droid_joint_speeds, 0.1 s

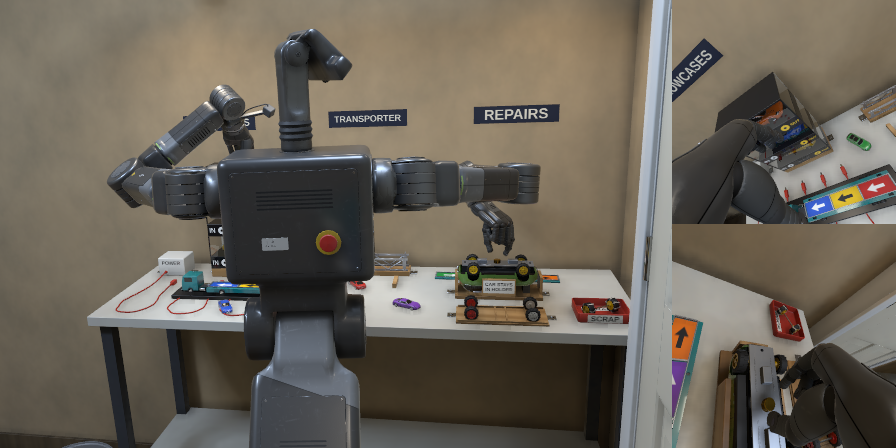R joints 77 54 -83 75 64 -115 147, 451 -482 128, 0 1 -100, -64 -77 0, 17, tips 14 25 124, 15 71 126, 6 43 77, -10 41 65, -22 39 58. L joints 83 43 -49 112 63 -107 54, 475 194 365, 0 0 -100, -100 0 0, 96, tips 15 12 123, 21 -106 124, 4 -106 125, -13 -107 122, -28 -104 102. Torso joints 328. Base. Camera -1241 -144 669, 96 6 -26, 5 -100 -5

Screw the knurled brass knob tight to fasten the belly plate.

[0.00, 0.00, 0.00, 0.00, 0.00, 0.00, 0.00, 0.23, 0.004, -0.112, -0.018, 0.024, 0.092, -0.015, -0.004, 0.238, 0.144, 0.000, -0.003, 0.010, 0.000, 0.001, 0.010, 0.00, 0.00, 0.00, 0.00, 0.00, 0.00, 0.00, 0.00, 0.000, 0.000, 0.000, 0.000, 0.000, 0.000, 0.000, 0.000, 0.000, 0.000, 0.000, 0.000, 0.000, 0.000, 0.000, 0.000, 0.000, 0.000, 0.00]
